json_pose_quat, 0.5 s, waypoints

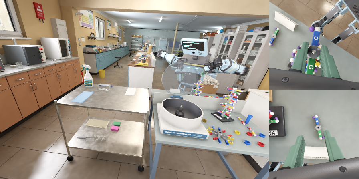R 469 -78 217, 29 24 -93, 63 -78 -1, 36. L 412 132 318, -45 -50 -74, -75 66 1, 23. Base. Camera 1896 136 618, -79 -47 -40, -54 84 6
{"right": {"position": [0.469, -0.078, 0.217], "rotation": [0.067, -0.925, -0.327, -0.181], "gripper": 0.036}, "left": {"position": [0.412, 0.132, 0.318], "rotation": [0.330, 0.384, -0.850, 0.146], "gripper": 0.023}, "base": [0.000, 0.000, 0.000]}

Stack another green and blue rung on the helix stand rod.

{"left": {"position": [0.412, 0.132, 0.256], "rotation": [0.330, 0.384, -0.850, 0.147], "gripper": 0.000}}
